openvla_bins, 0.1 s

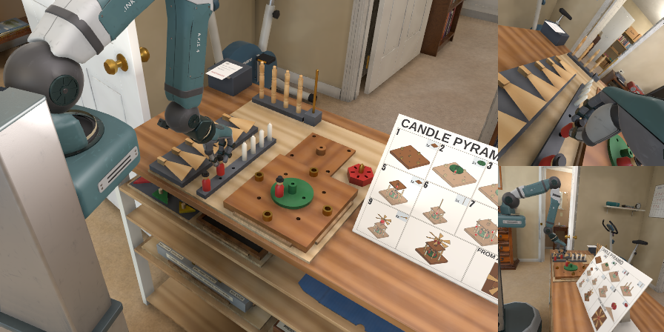R -77 -18 1220, 3 76 65, 64 -52 57, 9, tips 15 34 125, 24 57 126, 6 58 125. Base. Camera 843, -1 -78 -63

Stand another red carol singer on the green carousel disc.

137 122 121 128 133 132 0 127 128 127 128 128 128 128 128 128 128 128 128
